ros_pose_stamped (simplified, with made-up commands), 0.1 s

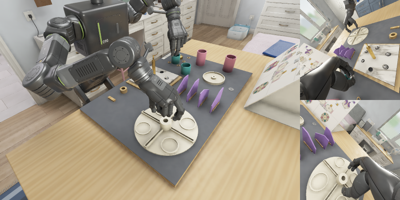R 627 -206 971, 0 0 -100, 96 27 0, 58, tips 15 10 124, 24 83 126, 7 83 126, -10 41 66, -22 40 59. L 437 120 1002, 0 0 -100, -80 61 0, 8, tips 16 -35 125, 24 -59 126, 6 -56 125, -10 -43 56, -22 -42 51. Base. Camera 839 -500 1341, -51 55 -66, 76 65 -5
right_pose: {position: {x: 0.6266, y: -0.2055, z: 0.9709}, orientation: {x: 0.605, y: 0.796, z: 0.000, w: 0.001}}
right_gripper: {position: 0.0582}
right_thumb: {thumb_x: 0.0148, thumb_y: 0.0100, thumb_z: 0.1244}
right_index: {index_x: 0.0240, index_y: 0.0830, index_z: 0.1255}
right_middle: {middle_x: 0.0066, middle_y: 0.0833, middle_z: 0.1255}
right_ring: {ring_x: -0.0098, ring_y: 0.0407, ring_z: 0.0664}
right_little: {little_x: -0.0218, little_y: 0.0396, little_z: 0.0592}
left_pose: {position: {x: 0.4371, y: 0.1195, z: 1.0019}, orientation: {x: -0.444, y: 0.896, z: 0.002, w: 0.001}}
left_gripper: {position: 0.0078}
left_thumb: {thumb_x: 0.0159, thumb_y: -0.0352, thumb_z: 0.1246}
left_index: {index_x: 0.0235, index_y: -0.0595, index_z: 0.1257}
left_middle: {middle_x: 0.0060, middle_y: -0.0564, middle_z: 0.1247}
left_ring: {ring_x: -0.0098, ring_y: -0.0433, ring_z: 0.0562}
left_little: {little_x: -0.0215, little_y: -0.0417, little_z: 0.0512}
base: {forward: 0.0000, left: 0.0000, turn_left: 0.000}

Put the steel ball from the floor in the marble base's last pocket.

right_pose: {position: {x: 0.6299, y: -0.2034, z: 0.9554}, orientation: {x: 0.605, y: 0.796, z: 0.001, w: 0.003}}
right_gripper: {position: 0.0584}
right_thumb: {thumb_x: 0.0149, thumb_y: 0.0098, thumb_z: 0.1244}
right_index: {index_x: 0.0240, index_y: 0.0831, index_z: 0.1255}
right_middle: {middle_x: 0.0066, middle_y: 0.0834, middle_z: 0.1255}
right_little: {little_x: -0.0217, little_y: 0.0396, little_z: 0.0593}
left_pose: {position: {x: 0.4223, y: 0.0807, z: 0.9687}, orientation: {x: -0.400, y: 0.917, z: 0.001, w: 0.000}}
left_gripper: {position: 0.0000}
left_thumb: {thumb_x: 0.0159, thumb_y: -0.0452, thumb_z: 0.1216}
left_index: {index_x: 0.0227, index_y: -0.0534, index_z: 0.1237}
left_middle: {middle_x: 0.0060, middle_y: -0.0515, middle_z: 0.1226}
left_ring: {ring_x: -0.0099, ring_y: -0.0434, ring_z: 0.0560}
left_little: {little_x: -0.0213, little_y: -0.0409, little_z: 0.0511}
